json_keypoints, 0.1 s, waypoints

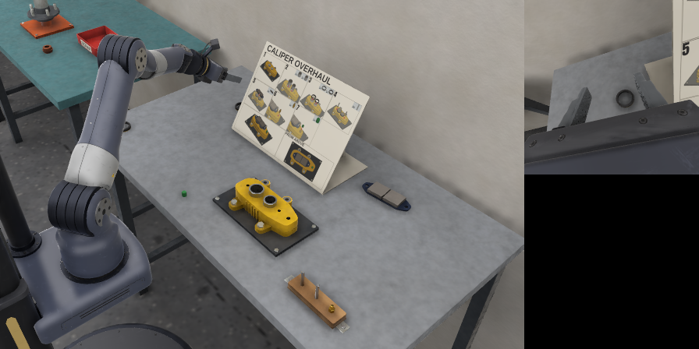R 729 331 140, 84 0 -55, 0 -100 -1, 67. Base. Camera -194 -954 1043, 49 59 -64, 77 -63 0
{"arm": {"points": [628.1, 330.5, 205.5, 728.6, 374.7, 140.2, 728.5, 287.4, 139.4]}, "base": [0.0, 0.0, 0.000]}

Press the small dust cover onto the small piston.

{"arm": {"points": [653.1, 339.4, 170.3, 757.8, 371.5, 104.5, 745.5, 285.1, 100.8]}, "base": [0.5, 0.5, 0.000]}
